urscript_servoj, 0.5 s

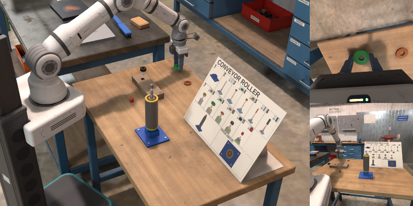R joints 13 59 70 0 51 14, 715 -152 830, 0 1 -100, -46 -89 -1, 45. Torso joints 515. Camera -757 -1294 1943, 61 54 -59, 66 -75 0
servoj([0.2299, 1.0293, 1.2274, 0.0076, 0.8851, 0.2477])
rq_move(152)
set_torso([0.515])

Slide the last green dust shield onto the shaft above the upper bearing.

servoj([0.3325, 0.7526, 1.5542, 0.0058, 0.8333, 0.1633])
rq_move(170)
